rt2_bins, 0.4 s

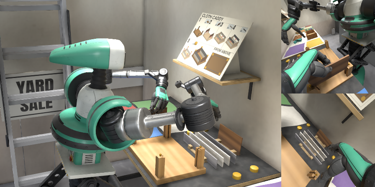R 511 -80 1044, 0 0 -100, 96 30 0, 96, tips 15 -12 123, 21 106 124, 4 106 125, -13 107 122, -28 104 102. L 387 207 998, -48 -6 -87, 14 98 -14, 0, tips 15 -40 124, 21 -55 126, 5 -54 125, -12 -51 122, -27 -50 109. Base. Camera -305 -1227 1660, 38 86 -34, 92 -40 2

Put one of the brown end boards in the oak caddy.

0 128 128 128 128 128 128 0 128 128 128 128 128 128 128 128 128 128 128 128 128 128 128 128 128 120 128 128 128 255 128 129 129 128 128 128 128 128 128 128 128 128 129 128 127 128 128 128
